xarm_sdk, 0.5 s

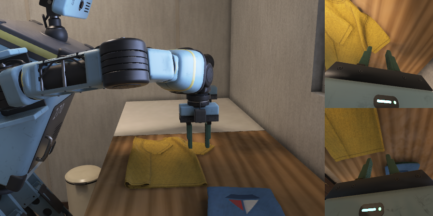R 549 -152 929, 0 -2 -100, 100 0 0, 40. L 601 144 929, 0 0 -100, 100 0 0, 40. Base. Camera 426 -1047 1262, 2 97 -24, 100 -3 -3
right.set_servo_cartesian([548.7, -151.6, 929.1, 179.9, 1.1, 89.8])
right.set_gripper_position(309)
left.set_servo_cartesian([601.2, 143.9, 929.5, -179.8, -0.1, 89.9])
left.set_gripper_position(308)
base.move(0.0, 0.0, 0.0)

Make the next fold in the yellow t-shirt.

right.set_servo_cartesian([548.6, -152.4, 916.4, 179.9, 1.1, 89.8])
right.set_gripper_position(274)
left.set_servo_cartesian([604.9, 143.9, 916.6, -179.8, -0.1, 89.9])
left.set_gripper_position(271)
base.move(0.3, -0.2, 0.0)
